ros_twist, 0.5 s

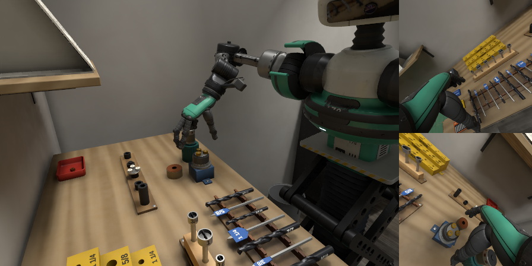R 439 -204 975, 0 0 -100, 100 2 0, 96, tips 15 -12 123, 24 106 124, 6 106 125, -10 40 66, -22 39 59. L 391 325 1103, 0 0 -100, -100 0 0, 96, tips 15 12 123, 21 -106 124, 4 -106 125, -13 -107 122, -28 -104 102. Base. Camera 711 364 1247, -41 -84 -37, -89 45 -2

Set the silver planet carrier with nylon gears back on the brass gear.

right_twist: {linear: {x: 0.089, y: -0.033, z: 0.025}, angular: {x: 0.00, y: 0.00, z: 0.22}}
right_gripper: {position: 0.067}
right_thumb: {thumb_x: -0.001, thumb_y: 0.040, thumb_z: 0.004}
right_index: {index_x: 0.000, index_y: -0.036, index_z: 0.002}
right_middle: {middle_x: 0.000, middle_y: -0.038, middle_z: 0.000}
right_ring: {ring_x: 0.000, ring_y: 0.000, ring_z: 0.000}
right_little: {little_x: 0.000, little_y: 0.000, little_z: 0.000}
left_twist: {linear: {x: 0.000, y: 0.000, z: 0.000}, angular: {x: 0.00, y: 0.00, z: 0.00}}
left_gripper: {position: 0.096}
left_thumb: {thumb_x: 0.000, thumb_y: 0.000, thumb_z: 0.000}
left_index: {index_x: 0.000, index_y: 0.000, index_z: 0.000}
left_middle: {middle_x: 0.000, middle_y: 0.000, middle_z: 0.000}
left_ring: {ring_x: 0.000, ring_y: 0.000, ring_z: 0.000}
left_little: {little_x: 0.000, little_y: 0.000, little_z: 0.000}
cmd_vel: {linear: {x: 0.000, y: 0.000}, angular: {z: 0.000}}
